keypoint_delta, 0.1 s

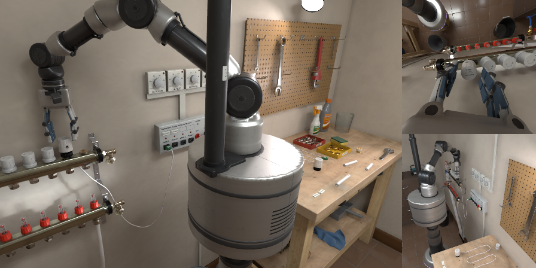R -461 322 818, 0 100 0, -96 0 -28, 58. Camera 689, 1 36 93, 100 -2 0

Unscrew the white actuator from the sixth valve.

R500514500500500500500500500
